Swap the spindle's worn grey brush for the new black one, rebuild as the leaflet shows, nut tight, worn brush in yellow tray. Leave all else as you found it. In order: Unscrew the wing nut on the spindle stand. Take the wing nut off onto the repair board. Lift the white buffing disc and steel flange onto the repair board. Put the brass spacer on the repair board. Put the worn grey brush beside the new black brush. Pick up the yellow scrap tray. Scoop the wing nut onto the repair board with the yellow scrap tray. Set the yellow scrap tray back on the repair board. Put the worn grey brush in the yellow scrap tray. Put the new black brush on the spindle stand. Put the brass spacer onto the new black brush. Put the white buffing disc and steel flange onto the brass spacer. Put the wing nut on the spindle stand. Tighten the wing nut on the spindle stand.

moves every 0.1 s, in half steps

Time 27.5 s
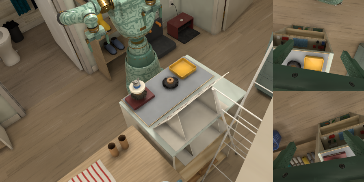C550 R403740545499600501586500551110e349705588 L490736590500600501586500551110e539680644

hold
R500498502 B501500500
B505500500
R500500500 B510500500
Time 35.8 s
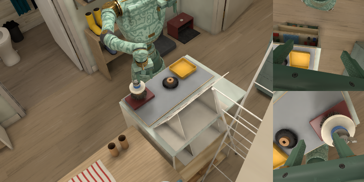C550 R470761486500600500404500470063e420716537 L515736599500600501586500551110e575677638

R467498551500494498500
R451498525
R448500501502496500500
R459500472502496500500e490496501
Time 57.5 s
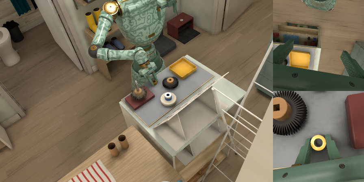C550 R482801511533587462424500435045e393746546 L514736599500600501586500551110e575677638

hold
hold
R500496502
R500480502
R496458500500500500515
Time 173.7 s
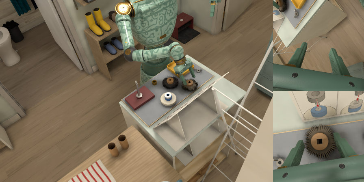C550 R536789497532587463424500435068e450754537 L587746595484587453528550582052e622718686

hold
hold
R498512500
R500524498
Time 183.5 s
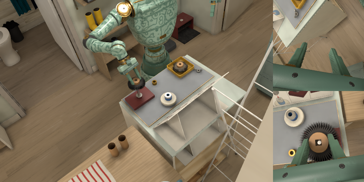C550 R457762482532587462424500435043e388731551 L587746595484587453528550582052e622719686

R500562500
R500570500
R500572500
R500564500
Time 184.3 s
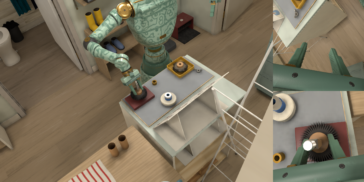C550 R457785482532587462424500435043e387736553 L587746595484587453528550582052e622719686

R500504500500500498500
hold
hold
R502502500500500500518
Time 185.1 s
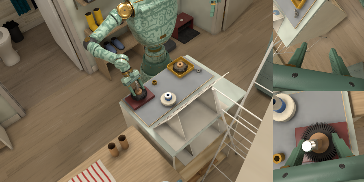C550 R457785482533586462424500435061e387736553 L587746595484587453528550582052e622719686

R489484513
R483472530500500500496
R493466552
R513470568
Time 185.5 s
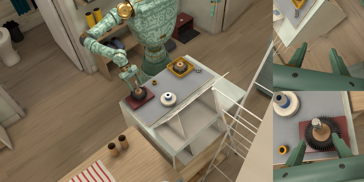C550 R455780490533586461424500435061e383730557 L587746595484587453528550582052e622719686

R545492569
R572514564502498500500
R588524561
R586526559
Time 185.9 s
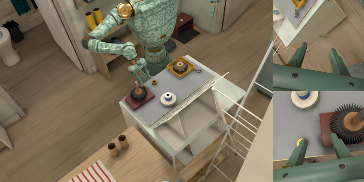C550 R470782503533587462424500435057e385734555 L587746595484587453528550582052e622719686

R577540554
R564554545
R539556528
R517546512
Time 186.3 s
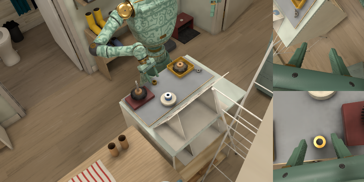C550 R482793511533587462424500435057e394746551 L587746595484587453528550582052e622719686

R504526502
hold
R498500502
hold
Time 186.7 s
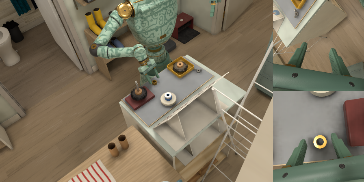C550 R482795511533587462424500435057e394747551 L587746595484587453528550582052e622718686

R500502500
R500512498
R500522500
R500526500
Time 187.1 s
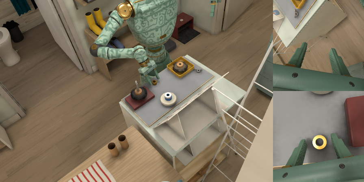C550 R482799511533587462424500435057e394748551 L587746595484587453528550582052e622719686

R498524500
R498514500
hold
hold
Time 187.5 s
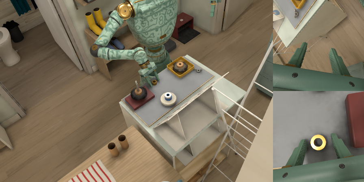C550 R482801511533587462424500435057e394749552 L587746595484587453528550582052e622719686

R500500502500500500464
hold
hold
hold
R500494500
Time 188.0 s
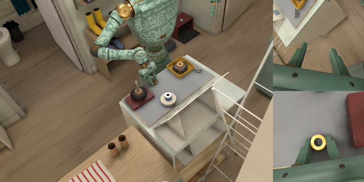C550 R482801511533587462424500435031e394749552 L587746595484587453528550582052e622719686

R500476500
R496452498
R486428484
R475412471
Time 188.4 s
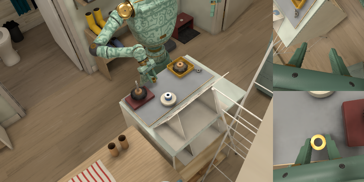C550 R480792510533587462424500435031e393745551 L587746595484587453528550582052e622719686

R466408462
R460408456
R457410451
R457410451
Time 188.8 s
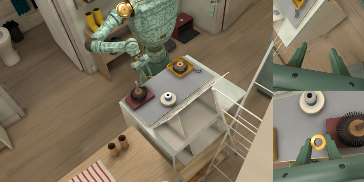C550 R473773500533587463424501435031e389735551 L587746595484587453528550582052e622719686

R457412451
R457416449
R452438443
R448464440498500502500
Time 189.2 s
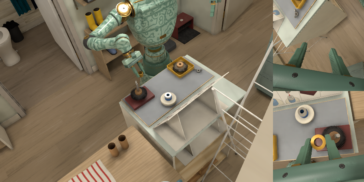C550 R463756489533587463425501434031e389731550 L587746595484587453528550582052e622718686

R459492454
R475508471
R489510487
hold
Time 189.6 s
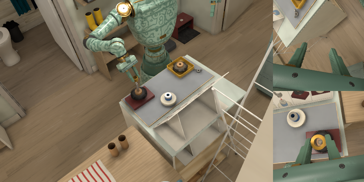C550 R457756482533587462425500434031e389731550 L587746595484587453528550582052e622719686

hold
R500500502
R500502502
R500512502
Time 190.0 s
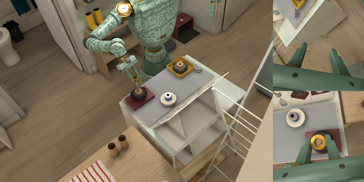C550 R457757482533587462424500435031e389731550 L587746595484587453528550582052e622719686

R498522502
R498528502
R500532502
R500534500
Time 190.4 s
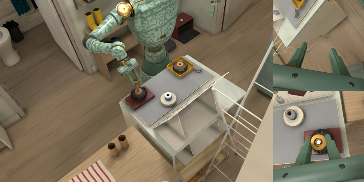C550 R457764482533587462424500434031e388732551 L587746595484587453528550582052e622719686

R500536500
R500546500
R500556500
R500554500
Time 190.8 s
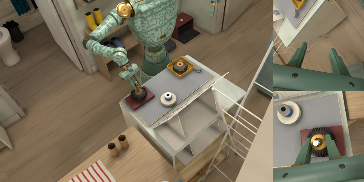C550 R457775482533587462424500435031e387733553 L587746595484587453528550582052e622719686

R500546502
R500534502
R500524500
R500510500
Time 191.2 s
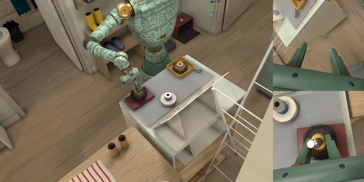C550 R457781482533587462424500435031e387735553 L587746595484587453528550582052e622719686

hold
hold
hold
R500504502500500500518
hold
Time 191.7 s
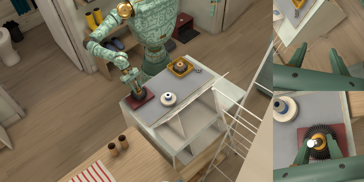C550 R457781482533587462424500435049e387735553 L587746595484587453528550582052e622719686

R500502500
hold
R493490507
R484478520
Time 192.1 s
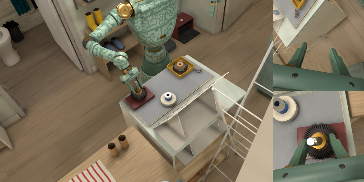C550 R456780483533586462424500435049e386735554 L587746595484587453528550582052e622719686

R484468539
R496462560
R525474567
R560496562
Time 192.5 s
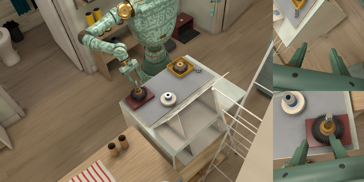C550 R458774495533586461424499435049e381727558 L587746596484587453528550582052e622718686

R584512539502498500519
R595518510
R597518480
R589516455
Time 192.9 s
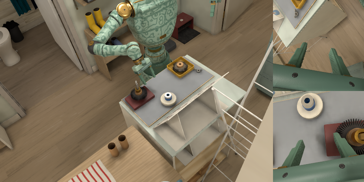C550 R478778495533587463425500434068e393741549 L587746595484587453528550582052e622719686

R583514440
R576514429
R572514427
R570514427
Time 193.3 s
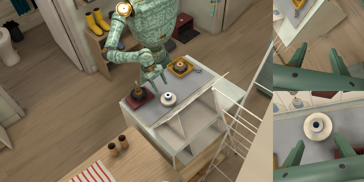C550 R494782481533587463425500434068e415750540 L587746595484587453528550582052e622718686

R556518441
R532526463
R512524483
R501514494
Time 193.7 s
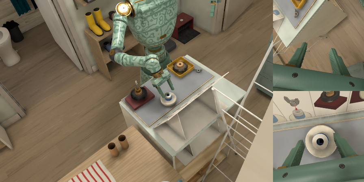C550 R501787474533587463425500434068e427752537 L587746595484587453528550582052e622719686

hold
hold
hold
hold
R498518500
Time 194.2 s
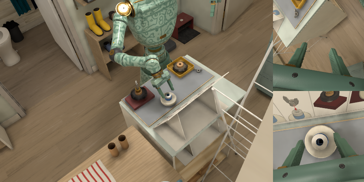C550 R501787474533587463425500434068e426752537 L587746595484587453528550582052e622719686

R500534498
R500540498
R500536500
R500522502
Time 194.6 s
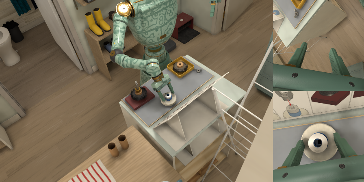C550 R501795473533587463425500434068e427755539 L587746595484587453528550582052e622719686

R500506500
hold
R500498502500500500464
R500498502
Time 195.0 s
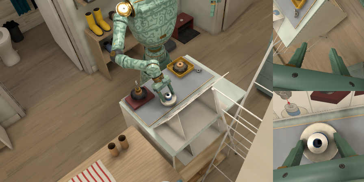C550 R501796473533587463425500434056e427756539 L587746595484587453528550582052e622719686

hold
hold
R498496500
R498478500
R496454502
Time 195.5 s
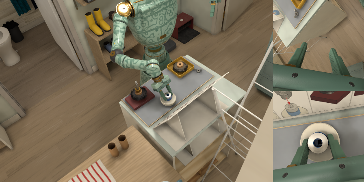C550 R501794473533587463425500434043e427755538 L587746595484587453528550582052e622719686

R483430504
R467414509
R453408511
R444410512
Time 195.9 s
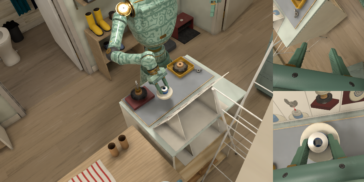C550 R495778475533587462425500434043e421748537 L587746595484587453528550582052e622719686

R440410512
R440412512
R440412512
R438414514
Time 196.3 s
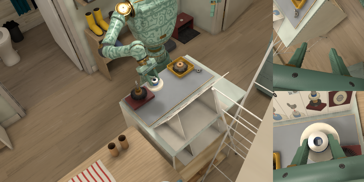C550 R482759477533587462425500434043e411739538 L587746595484587453528550582052e622719686

R428428517
R416448517
R410474517
R416496517
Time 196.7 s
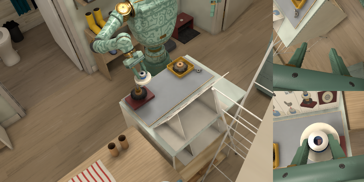C550 R466748480533587462425500434043e398732543 L587746595484587453528550582052e622719686

R438508512
R463512508
R483510504
hold
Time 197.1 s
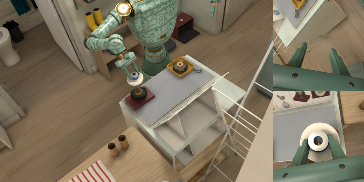C550 R457750482533587463425500434043e390730549 L587746595484587453528550582052e622719686

hold
hold
R502510502500498500500
R502522502
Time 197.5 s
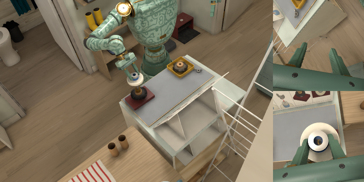C550 R457752482533587463425500433043e390730549 L587746595484587453528550582052e622718686

R502530500
R500534500
R500536502
R500538502
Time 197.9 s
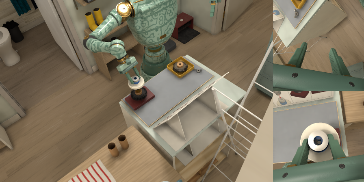C550 R457760482533587463425500433043e389731551 L587746595484587453528550582052e622719686

R500542500
R500544500
R500536500
R500526500
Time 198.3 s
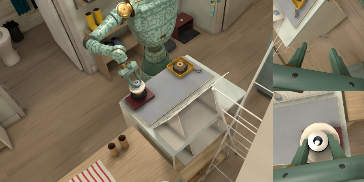C550 R457769482533587463425500433043e388733552 L587746595484587453528550582052e622719686

R500514500
hold
hold
R500502500500500500518
hold
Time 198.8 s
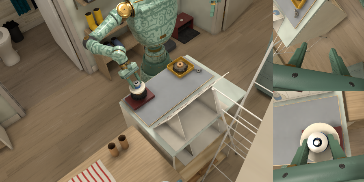C550 R457770482533587463425500433045e387733552 L587746595484587453528550582052e622718686

hold
hold
R493492511
R479480526
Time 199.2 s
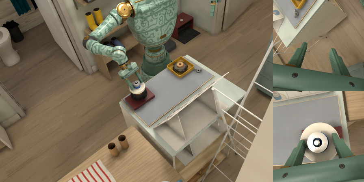C550 R456769482533587463425500433061e387732553 L587746595484587453528550582052e622719686

R469468545500498500500
R467460563502496502500
R493470570507490509500
R538492560514482518500
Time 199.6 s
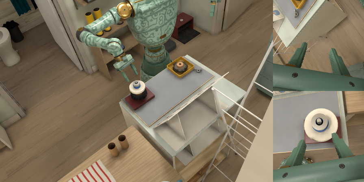C550 R451762494532588465428499431061e379722560 L586746596484587453528550582052e622718686

R573512550518478522500
R592520542516476522500
R600522540514478522488
R604522541510482517500
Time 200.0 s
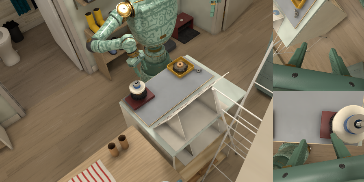C550 R469766504522595480440497420049e396736546 L587746595484587453528550582052e622719686

R605526535507488513500
R605530531505490509500
R604530529505492507500
R604530529504494504500
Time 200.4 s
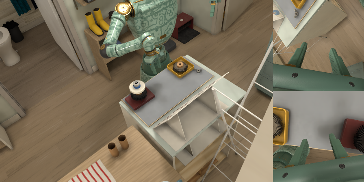C550 R491773511516598486447497415049e417742536 L587746595484587453528550582052e622718686

R604530527504496504500
R604530527504494504500
R604530527504494504500
R604532527504494502500
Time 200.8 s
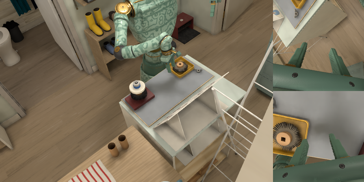C550 R514779517512599490451497413049e439745533 L587746595484587453528550582052e622718686

R604532527504494502500
R604532527502494504500
R604530525502496504500
R606530525502496502500
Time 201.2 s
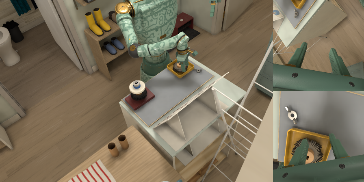C550 R536786522508599493454498411049e461747536 L587746595484587453528550582052e622718686

R600532524504494504500
R592536524505490507500
R567536517507488507500
R531530509507488509500
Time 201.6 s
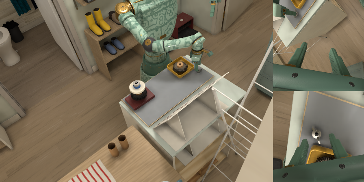C550 R555794527503600498460499408049e483746546 L587746595484587453528550582052e622718686

R506518503505492507500
R496508500
hold
hold
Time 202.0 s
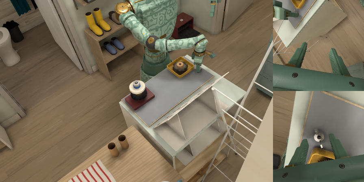C550 R555796528500600500464500407049e486746548 L587746595484587453528550582052e622718686

hold
R498514500
R496528500
R496534502
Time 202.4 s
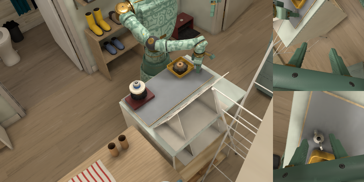C550 R555799528500600501464500407049e486747549 L587746595484587453528550582052e622719686

R498530500
R498518502
hold
hold
